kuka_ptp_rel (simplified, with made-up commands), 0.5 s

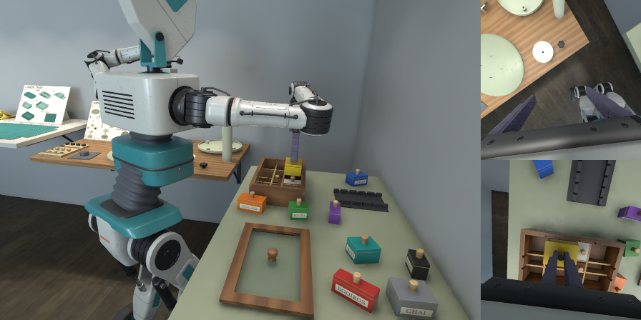R joints 84 62 -76 103 89 -99 104, 454 -327 122, 0 0 -100, -90 -44 0, 15. L joints 141 66 -114 113 -63 104 -134, 360 320 276, 0 0 -100, 0 -100 0, 128. Torso joints 325. Camera -531 -839 480, 74 59 -32, 62 -78 2

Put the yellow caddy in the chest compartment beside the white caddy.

R: PTP_REL {A1 -2.34, A2 0.41, A3 -0.77, A4 0.56, A5 -2.01, A6 2.72, A7 0.00}
R: GRIP(0.0)
